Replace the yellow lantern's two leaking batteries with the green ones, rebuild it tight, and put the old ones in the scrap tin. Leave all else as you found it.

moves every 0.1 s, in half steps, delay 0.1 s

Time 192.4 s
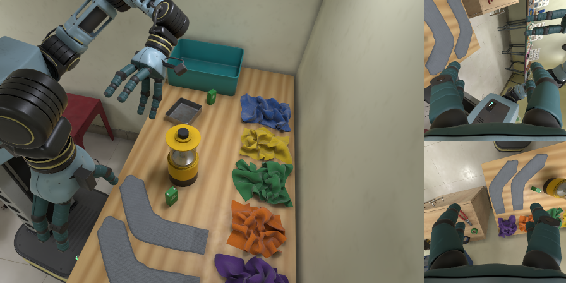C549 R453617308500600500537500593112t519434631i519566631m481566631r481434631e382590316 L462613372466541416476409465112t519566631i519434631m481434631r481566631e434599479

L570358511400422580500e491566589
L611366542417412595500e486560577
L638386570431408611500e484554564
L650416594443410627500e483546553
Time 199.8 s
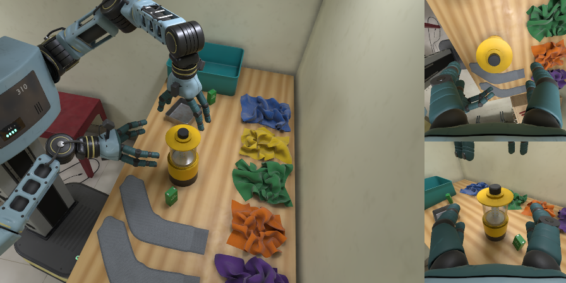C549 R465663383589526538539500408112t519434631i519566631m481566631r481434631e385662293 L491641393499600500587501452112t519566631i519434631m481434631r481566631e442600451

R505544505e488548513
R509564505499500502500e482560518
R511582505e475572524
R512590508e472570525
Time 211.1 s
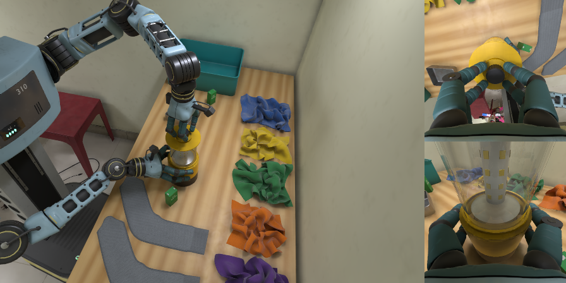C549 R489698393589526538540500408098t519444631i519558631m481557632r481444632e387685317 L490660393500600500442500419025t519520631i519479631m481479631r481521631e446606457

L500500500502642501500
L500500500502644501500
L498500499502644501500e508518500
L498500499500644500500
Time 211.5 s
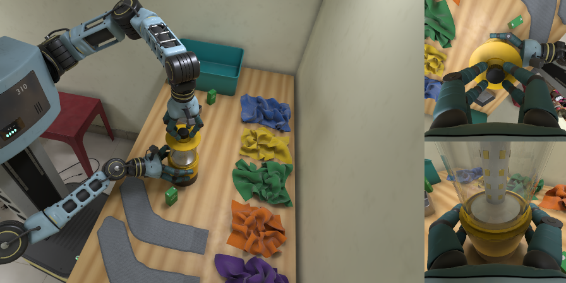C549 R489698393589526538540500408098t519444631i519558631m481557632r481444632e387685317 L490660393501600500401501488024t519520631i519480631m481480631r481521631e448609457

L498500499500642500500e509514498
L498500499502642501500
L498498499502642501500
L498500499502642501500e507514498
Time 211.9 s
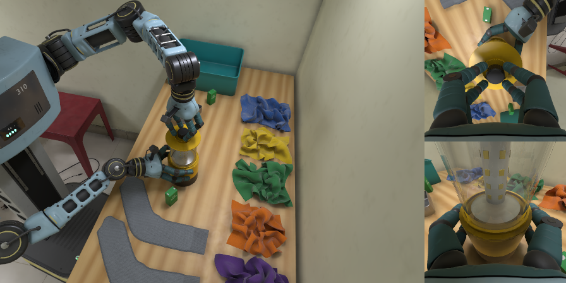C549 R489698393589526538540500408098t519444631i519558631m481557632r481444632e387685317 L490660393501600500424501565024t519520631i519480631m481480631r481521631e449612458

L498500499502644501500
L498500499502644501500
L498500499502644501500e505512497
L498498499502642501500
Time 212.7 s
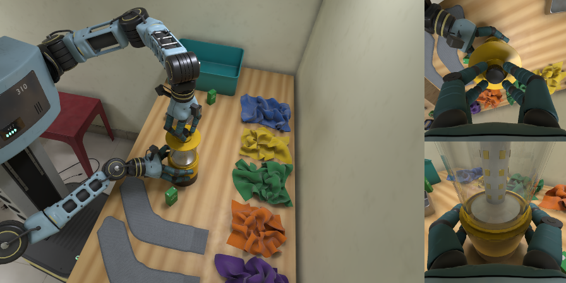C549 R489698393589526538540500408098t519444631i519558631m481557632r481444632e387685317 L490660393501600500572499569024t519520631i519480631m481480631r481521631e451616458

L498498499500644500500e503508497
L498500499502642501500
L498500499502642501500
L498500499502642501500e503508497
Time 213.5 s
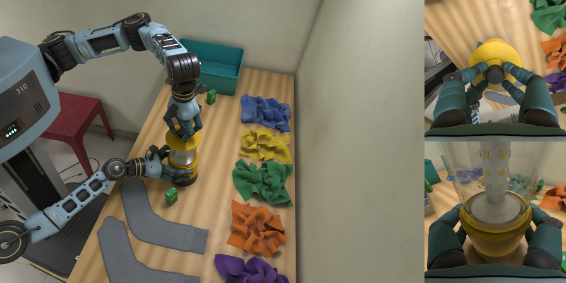C549 R489698393589526538540500408098t519444631i519558631m481557632r481444632e387685317 L490660393500600500572500431024t519520631i519480631m481480631r481521631e452619458

L498500499500504500500
hold
hold
Lt500495500i500505500m500505500r500495500
Rt499532501i501452498m501453497r501545497 L498498499500498500500
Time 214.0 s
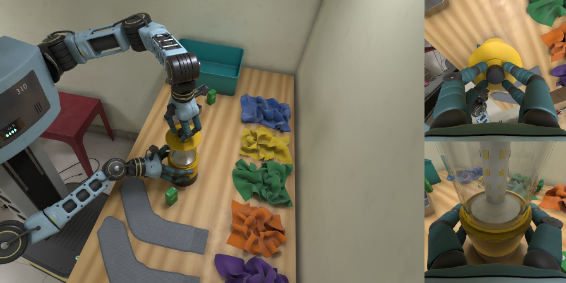C549 R489698393589526538540500408098t519444631i519558631m481557632r481444632e387685317 L490660393500600500569500428024t519520631i519480631m481480631r481520631e452619458

L498498499500494500500t500495500r500495500
L498498499500484500500t500495500i500505500m500505500r500495500
L498500499500444500500t500495500i500505500m500505500r500495500
L498500499500400500500t500499500r500495500e497492497
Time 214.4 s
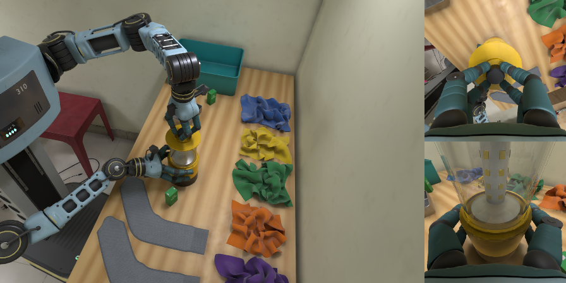C549 R489698393589526538540500408098t518444631i519558631m481557632r481444632e387685317 L490660393500600500574500432012t519514631i519486631m481485631r481515631e452619458

L498500499500368500500t500498499i500502499m500502499r500497499
L498498499500354500500t500494497i500507497m500507497r500493497
L500498500498350499500t500490496i500511495m500512495r500488495e497488497
L500498500498350499500t500490496i500513494m500514494r500487494
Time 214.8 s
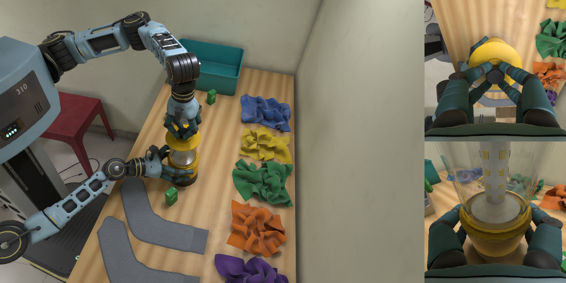C549 R489698393589526538540500408098t518444631i519558631m481557632r481444632e387685317 L490660393500600500600500499008t519512631i519488631m481487631r481512631e451618458

L498498499500350500500
L498498499500350500500e495486495
L498496499500348500500
L498496499498348499500
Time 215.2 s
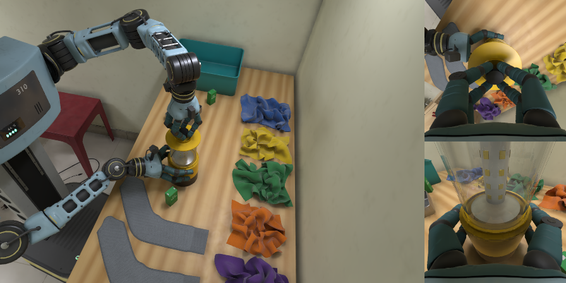C549 R489698393589526538540500408098t518444631i519558631m481557632r481444632e387685317 L490660393500600500565500576005t519510630i519488630m481488630r481510630e450616458

L498496499500348500500e495486496
L498496499500348500500
L498496499500348500500e493482494
L498496499498348499500
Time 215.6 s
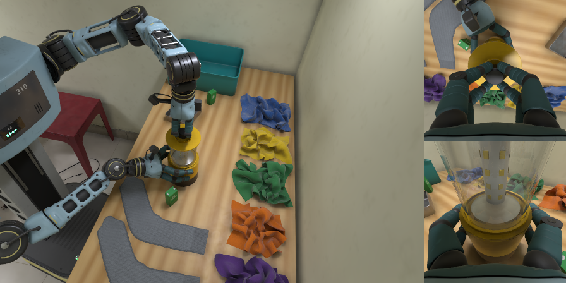C549 R489698393589526538540500408098t518444631i519558631m481557632r481444632e387685317 L490660393500600501483499599005t519510630i519489630m481488630r481511630e449613458

L498496499498350499500
L498496499498350499500e493484494
L498496499500350500500
L500496500501348498500
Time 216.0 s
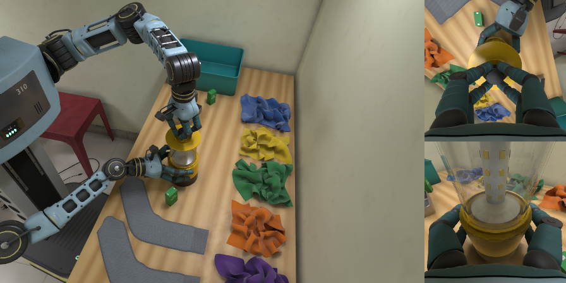C549 R489698393589526538540500408098t518444631i519558631m481557632r481444632e387685317 L490660393500600500414500550005t519510630i519489630m481488630r481511630e448611458

L500496500501348498500e492480492
L500496500501348498500
L498496499498348499500
L498496499498348499500e490480493
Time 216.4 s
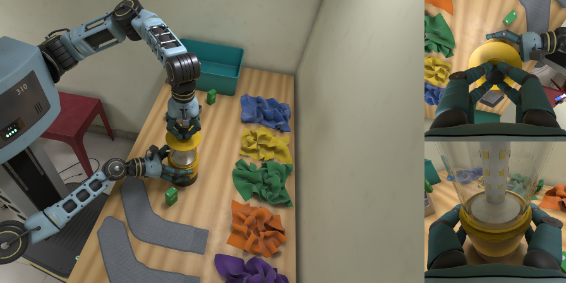C549 R489698393589526538540500408098t518444631i519558631m481557632r481444632e387685317 L490660393500600500406500465005t519510630i519489630m481488630r481511630e447608457

L498496499500350500500
L498496501500350500500
L498496499500350500500e489478488
L498496501501356498500
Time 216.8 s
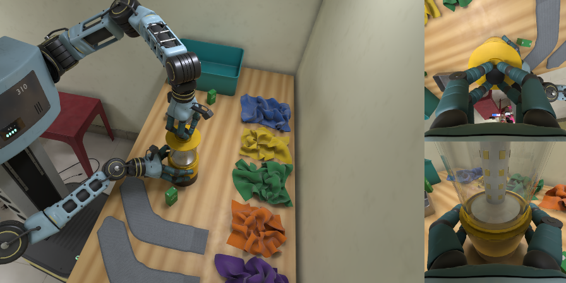C549 R489698393589526538540500408098t518444631i519558631m481557632r481444632e387685317 L490660393500600500466500406005t519510630i519489630m481488630r481511630e445605456

L498496501501396498500
hold
L498496499500480500500
hold
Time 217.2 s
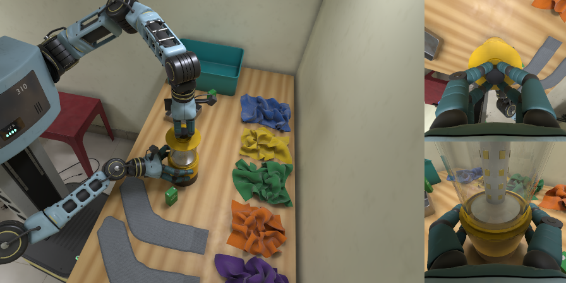C549 R489698393589526538540500408098t518444631i519558631m481557632r481444632e387685317 L490660393500600500521500402005t519510630i519489630m481488630r481511630e444603455

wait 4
L498494499
hold
hold
Lt499495498i501509496m501509496r501491496
Lt500498500i500503499m500503499r500497499
L498494499500502500500t500501500i500499500m500499500r500501500
L498494499500512500500t500503500i500497500m500497500r500503500
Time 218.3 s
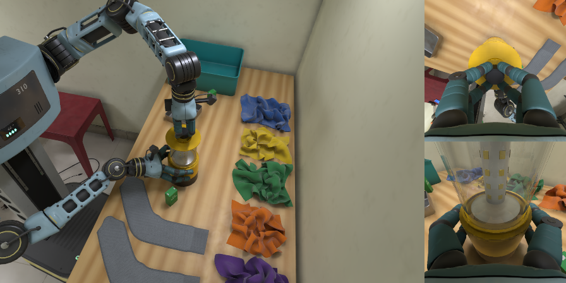C549 R489698393589526538540500408098t518444631i519558631m481557632r481444632e387685317 L490660393500600500522500402008t519511631i519487631m481487631r481512631e444603455

L498496499500554500500t500505500i500496500m500495500r500505500
L498496499500598500500t500508500i500493500m500493500r500507500e506512500
L498500499502632501500t499508500i500492500m500492500r500506500
L498500499500646500500t499504500i500496500m500496500
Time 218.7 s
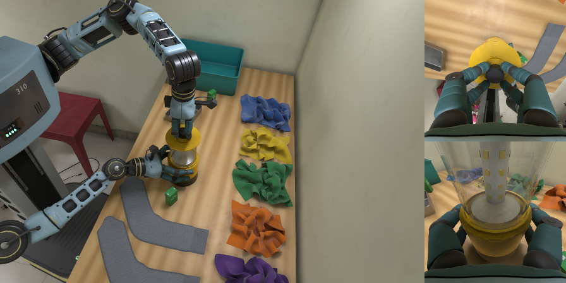C549 R489698393589526538540500408098t518444631i519558631m481557632r481444632e387685317 L490659393500600500477500403022t519519631i519481631m481481631r481519631e445604455

L499500502500650500500i500499500m500499500e511520505
L499500502500650500500
L498500499500650500500
L498500499500652500500e510518501
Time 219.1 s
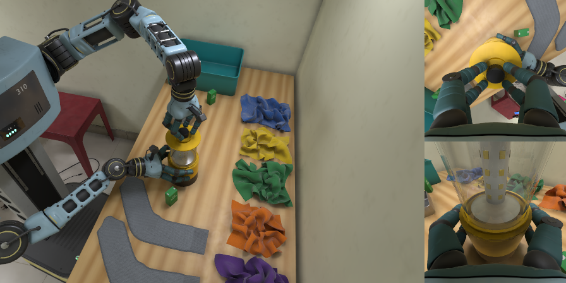C549 R489698393589526538540500408098t518444631i519558631m481557632r481444632e387685317 L490659393500600500411500455024t518520631i519479631m481479631r481520631e447608457

L498500499500652500500
L498500499500652500500
L498500499500650500500e508516500
L498500499502650501500
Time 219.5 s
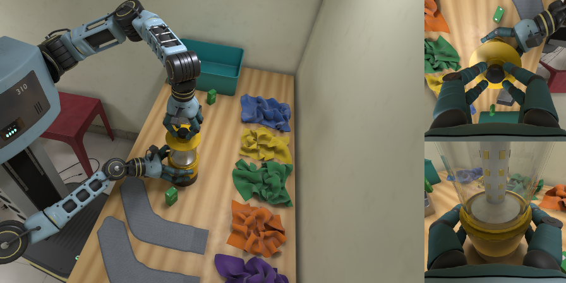C549 R489698393589526538540500408098t518444631i519558631m481557632r481444632e387685317 L490659393500600500408500540024t518520631i519480631m481479631r481521631e448611457

L498498499502652501500
Rt500533500r500544497 L498500499500652500500e507516498
L500500500500652500500
L500500500500650500500
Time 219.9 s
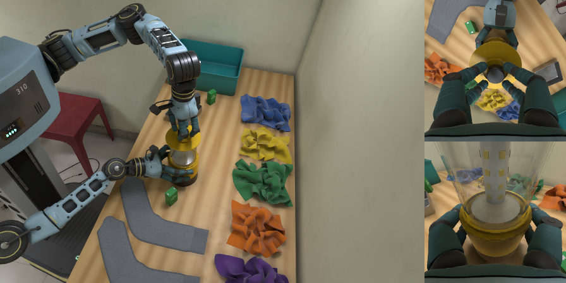C549 R489698393589526538540500408098t519444631i519558631m481557632r481444632e387685317 L490659393500600500473500596024t518520631i519480631m481479631r481521631e449613458

L498498499500650500500e505512497
L498500499502652501500
L498500499502652499500
L498500499501652498500e505510497
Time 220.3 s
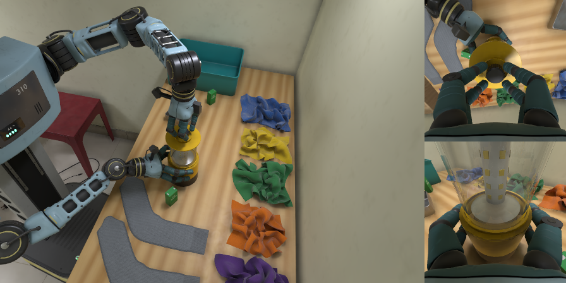C549 R489698393589526538540500408098t519444631i519558631m481557632r481444632e387685317 L490659393500600500557500582024t518520631i519480631m481479631r481521631e450616458

L498500499500650500500
L498498499500650500500
L498498499502652501500e502510499
L498498499500652500500
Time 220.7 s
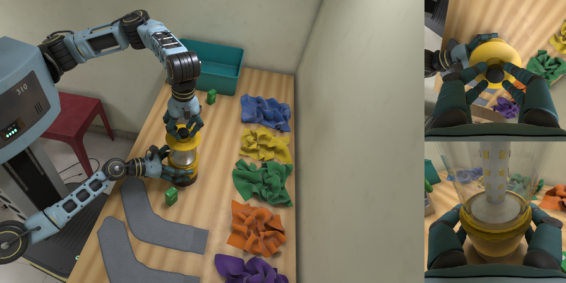C549 R489698393589526538540500408098t519444631i519558631m481557632r481444632e387685317 L490659393500600500600500509024t518520631i519480631m481479631r481521631e451618458

L498500499500652500500
L498500499500644500500e503508497
L498500499501602498500
L498500499501556498500
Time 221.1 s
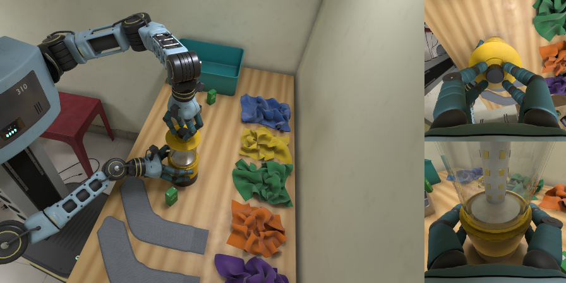C549 R489698393589526538540500408098t519444631i519558631m481557632r481444632e387685317 L490659393500600500576500435024t518520631i519480631m481479631r481521631e451619458

hold
hold
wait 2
L498500499500498500500t500496500i500504500m500504500r500496500
hold
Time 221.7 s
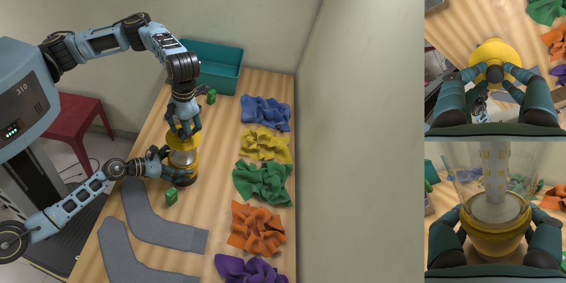C549 R489698393589526538540500408098t519444631i519558631m481557632r481444632e387685317 L490659393500600500569500428023t518519631i519480631m481480631r481520631e451619458

L498500499500494500500t500496500i500504500m500504500r500496500
L498500499500484500500t500496500i500504500m500504500r500496500
L498500499500444500500t500496500i500504500m500504500r500496500
L498500499500400500500t500496500i500504500m500504500r500496500
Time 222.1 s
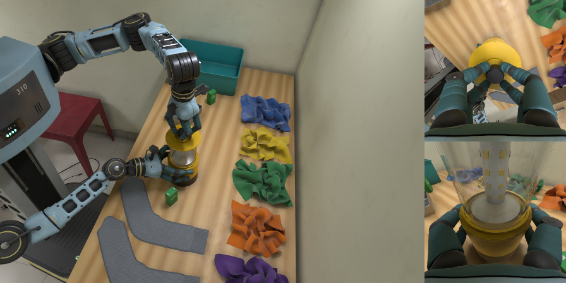C549 R489698393589526538540500408098t519444631i519558631m481557632r481444632e387685317 L490659393500600500577500436013t518514631i519485631m481485631r481515631e451619458

L498498499500368500500t501500500i500504500m500502500r500496500e497490497
L498498499500354500500t500498499i500502499m500503499r500497499
L498498499500350500500t500494498i500507497m500509497r500492497
L498498499500348500500t500491496i500512495m500514494r500487494e495486496
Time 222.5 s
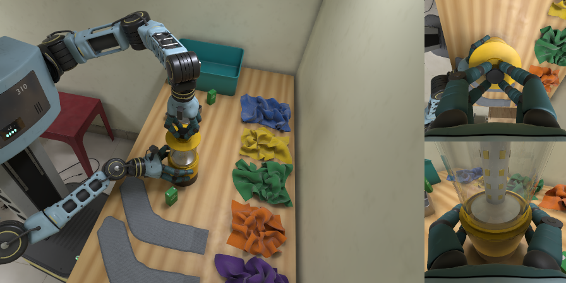C549 R489698393589526538540500408098t519444631i519558631m481557632r481444632e387685317 L490659393500600500599500510009t519513631i519487631m481486631r481513631e451618458

L498498499500348500500t500491496m500514493r500487494
L498498499500348500500t500492497i500513495m500514494r500487494
L498498499498350499500e497488497
L498498499498350499500
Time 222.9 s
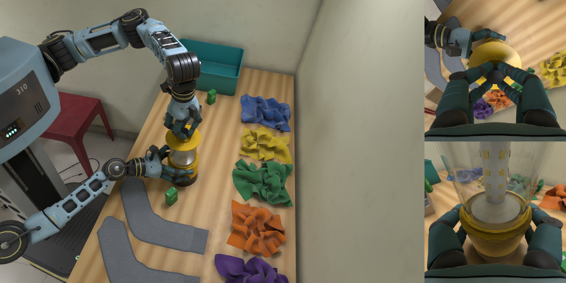C549 R489698393589526538540500408098t519444631i519558631m481557632r481444632e387685317 L490660393500600500556500583005t519511630i519489630m481488630r481511630e450616458

L498498499500348500500
L498496499500348500500e496486493
L498496499500348500500
L498496499500348500500e493482496
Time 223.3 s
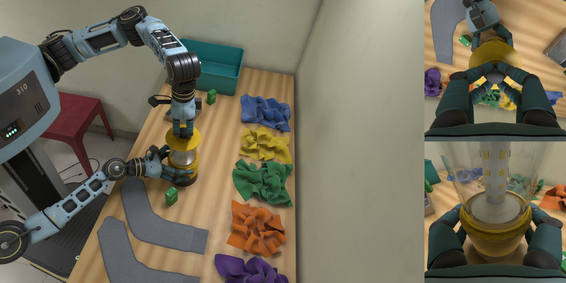C549 R489698393589526538540500408098t519444631i519558631m481557632r481444632e387685317 L490660393500600500472499596005t519510630i519489630m481488630r481511630e449613457

L498498499498348499500
L498498499501350498500e493484494
L498496499501350498500
L498496499501350498500e491482493
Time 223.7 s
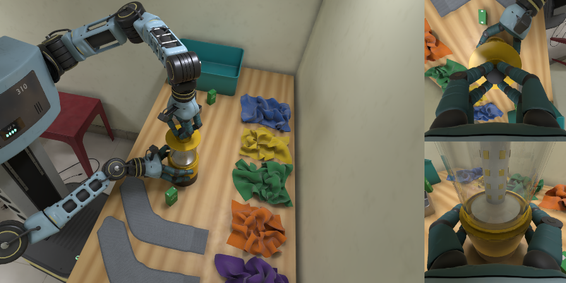C549 R489698393589526538540500408098t519444631i519558631m481557632r481444632e387685317 L490659393500600500408500540005t519510630i519489630m481488630r481512630e448611457

L498498499500348500500
L498496499500348500500e490480493
L498498499498348499500
L498496499501348498500
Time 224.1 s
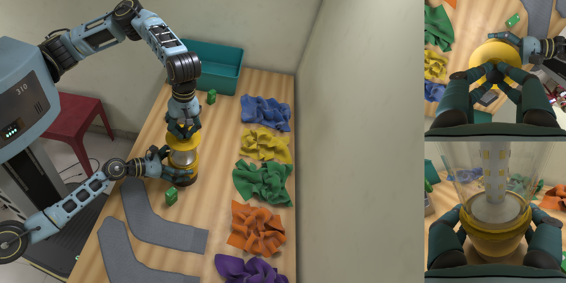C549 R489698393589526538540500408098t519444631i519558631m481557632r481444632e387685317 L490659393499600500411499455005t519510630i519489630m481488630r481511630e447608456

L498498499501348498500e490480491
L498496499501348498500
L498496499500350500500e487478488
L498496499500358500500
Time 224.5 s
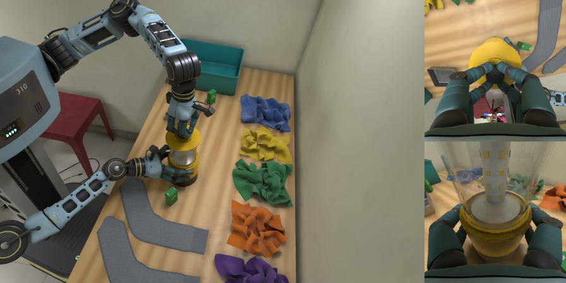C549 R489698393589526538540500408098t519444631i519558631m481557632r481444632e387685317 L490659393500600500478500402005t519510630i519489630m481488630r481511630e445605456

L498498499500398500500
L498496499500444500500
hold
Lt499496499i500508497m500509497r500491497
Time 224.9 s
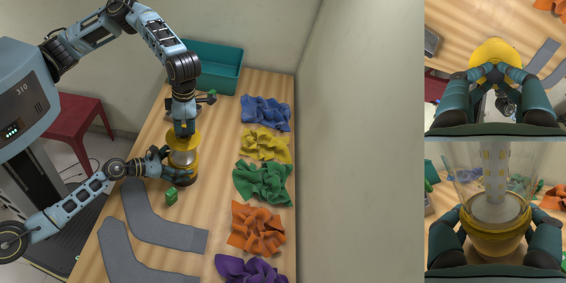C549 R489698393589526538540500408098t519444631i519558631m481557632r481444632e387685317 L490659393500600500522500403005t519510630i519489630m481488630r481511630e444603455

L498498499
hold
Lt500496498i500506497m500508497r500492497
Lt500501500i500500499m500502499r500499499
L498498499500502500500t500507500i500493500m500495500r500506500
L498498499501504498500t499509501i500492501m500492501r500508501
L498498499501530498500t499509501i500491501m500492501r500508501
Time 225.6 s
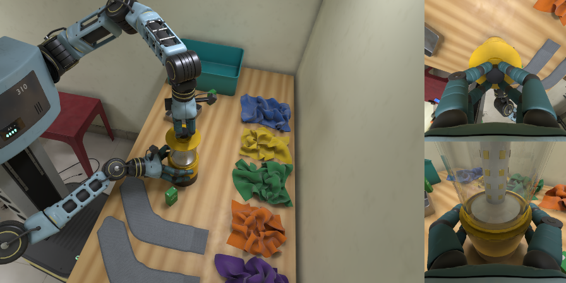C549 R489698393589526538540500408098t519444631i519558631m481557632r481444632e387685317 L490659393500600500522500402013t519515630i519486630m481485631r481515631e444603455

L498500499500576500500t500504500m500495500r500505500e506508500
L498500499500618500500t500501500i500498500m500498500r500502500
L498500499500640500500
L498498501500648500500e512520503
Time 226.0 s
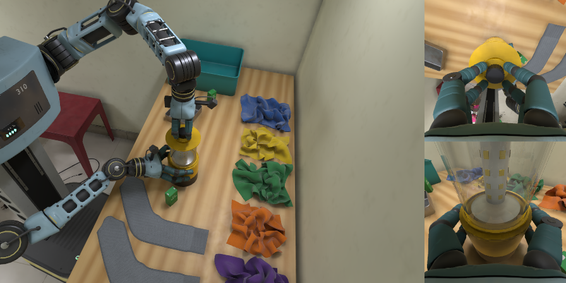C549 R489698393589526538540500408098t519444631i519558631m481557632r481444632e387685317 L490659393500600500478500403025t519520631i519479631m481479631r481521631e445605456

L499500502500650500500
L498500499500652500500
L498500499500652500500e510518501
L498500499500652500500
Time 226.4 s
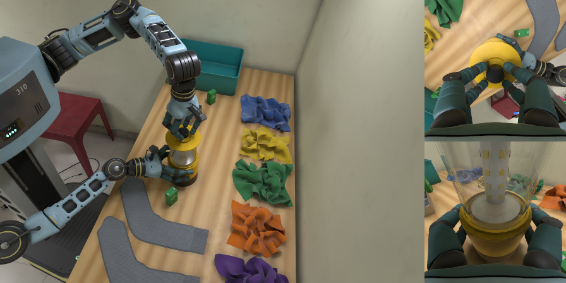C549 R489698393589526538540500408098t519444631i519558631m481557632r481444632e387685317 L490659393500600500411500455025t519520631i519479631m481479631r481521631e447608457

L498500499502650501500
L500500500502650501500e506516500
L500500500500652500500
L498498499500652500500
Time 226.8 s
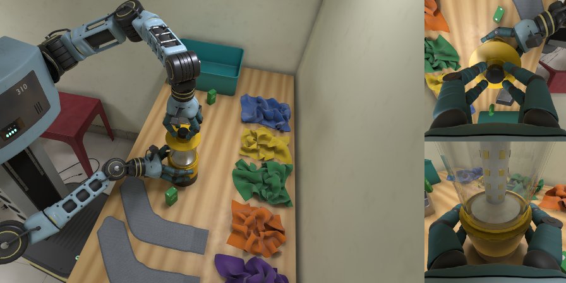C549 R489698393589526538540500408098t519444631i519558631m481557632r481444632e387685317 L490659393500600500408500539025t519520631i519479631m481479631r481521631e448611457

L498500499500652500500e506516500
Rt500534500m500454497r500543497 L498500499500650500500
L498500499502650501500
L498500499502652501500e505512497
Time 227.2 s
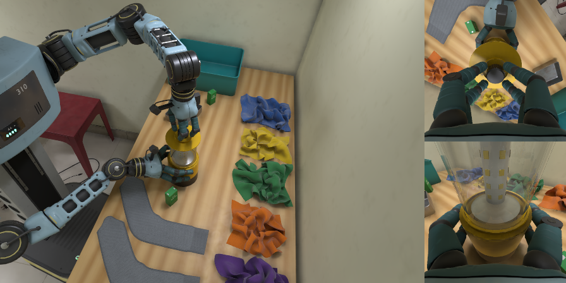C549 R489698393589526538540500408098t519444631i519558631m481557632r481444632e387685317 L490659393500600500472500596025t519520631i519479631m481479631r481521631e450614458

L498498499502652501500
L498498499500652500500
L498500499500652500500e505512497
L500500500500652500500
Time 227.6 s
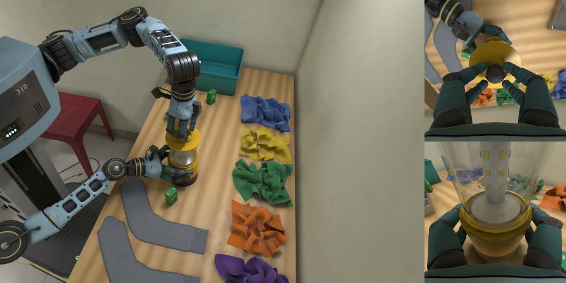C549 R489698393589526538540500408097t519444631i519558631m481557632r481444632e387685317 L490659393500600500556500583025t519520631i519479631m481479631r481521631e450616458

L498500499500650500500
L498498499500650500500e505510497
L498500499500650500500
L498500499501652498500
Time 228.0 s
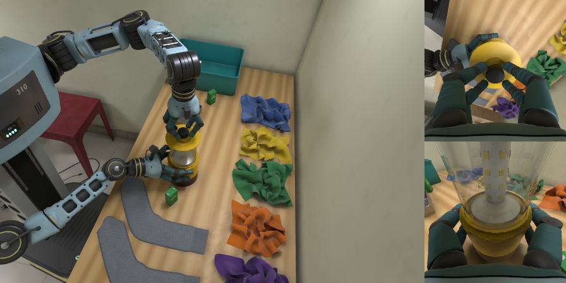C549 R489698393589526538540500408097t519444631i519558631m481557632r481444632e387685317 L490659393500600500599500510025t519520631i519479631m481479631r481521631e451618458

L498500499501652498500e503508497
L498500499501626498500
L498498499500578500500
L498498499500536500500
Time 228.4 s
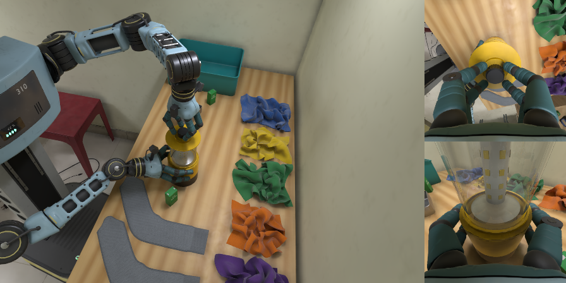C549 R489698393589526538540500408097t519444631i519558631m481557632r481444632e387685317 L490659393500600500576500435025t519520631i519479631m481479631r481521631e451619458

hold
hold
hold
L498500499500498500500t500495500i500505500m500506500r500495500
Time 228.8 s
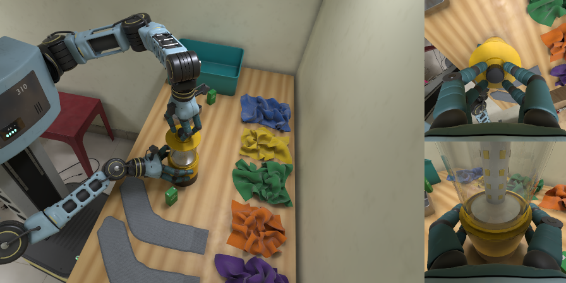C549 R489698393589526538540500408097t519444631i519558631m481557632r481444632e387685317 L490659393500600500570500428025t519520631i519479631m481479631r481521631e451619458

L498502499
L498502499500494500500t500495500i500505500r500495500
L498500499500484500500t500495500i500505500m500506500r500495500
L498500499500444500500t500495500i500505500m500506500r500495500
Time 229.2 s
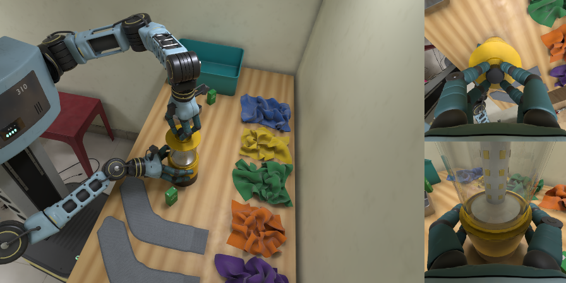C549 R489698393589526538540500408097t519444631i519558631m481557632r481444632e387685317 L490659393500600500572500431014t519515631i519485631m481485631r481515631e452619458

L498498499500400500500t500497500i500505500m500506500r500495500e496490499
L498500499500368500500t500498499i500502499m500504498r500497499
L498500499500354500500t500494498i500507497m500509496r500492497
L498500499500350500500t500490495i500512494m500514493r500487494e497490497
